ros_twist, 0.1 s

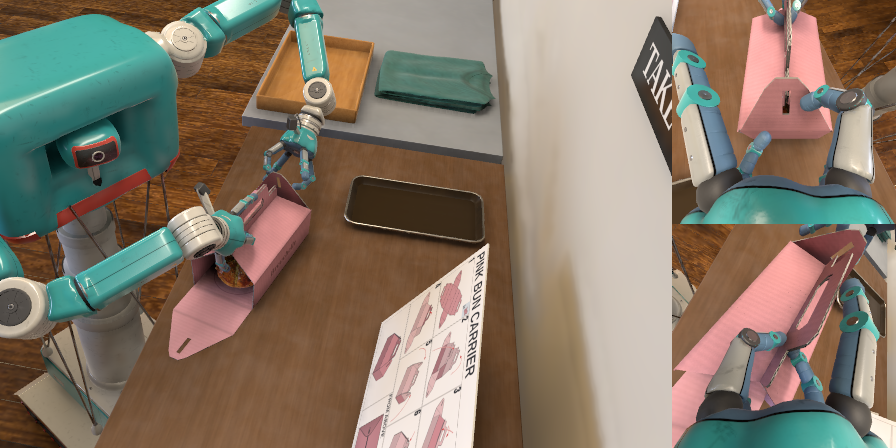R 385 117 116, -27 72 -64, 96 28 -8, 0, tips 0 -5 120, 76 0 122, 0 8 120, -75 0 121. L 342 288 125, 22 -78 -58, -57 -59 57, 47, tips 0 31 113, 95 0 110, 0 -30 111, -95 0 109. Base. Camera 1077 -527 975, -44 61 -66, 77 63 8

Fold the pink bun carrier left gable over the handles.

right_twist: {linear: {x: 0.000, y: 0.000, z: 0.000}, angular: {x: 0.00, y: 0.00, z: 0.00}}
right_gripper: {position: 0.000}
right_thumb: {thumb_x: 0.000, thumb_y: 0.000, thumb_z: 0.000}
right_index: {index_x: 0.000, index_y: 0.000, index_z: 0.000}
right_middle: {middle_x: 0.000, middle_y: 0.000, middle_z: 0.000}
right_ring: {ring_x: 0.000, ring_y: 0.000, ring_z: 0.000}
left_twist: {linear: {x: 0.000, y: 0.000, z: 0.000}, angular: {x: 0.00, y: 0.00, z: 0.00}}
left_gripper: {position: 0.048}
left_thumb: {thumb_x: 0.000, thumb_y: 0.000, thumb_z: 0.000}
left_index: {index_x: 0.000, index_y: 0.000, index_z: 0.000}
left_middle: {middle_x: 0.000, middle_y: 0.000, middle_z: 0.000}
left_ring: {ring_x: 0.000, ring_y: 0.000, ring_z: 0.000}
cmd_vel: {linear: {x: 0.000, y: 0.000}, angular: {z: 0.00}}
